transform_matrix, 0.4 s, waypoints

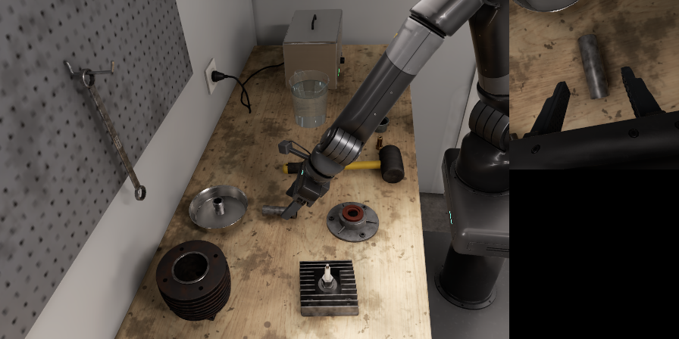R 541 250 911, 54 0 -84, 0 -100 0, 66. Camera 381 945 1658, 24 -71 -66, -97 -22 -12
matrix: 0.842 -0.003 0.539 0.541 -0.004 -1.000 0.001 0.250 0.539 -0.003 -0.843 0.911; gripper: 0.066

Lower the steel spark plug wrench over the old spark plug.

matrix: 0.841 -0.002 0.541 0.554 -0.004 -1.000 0.003 0.249 0.541 -0.005 -0.841 0.878; gripper: 0.052
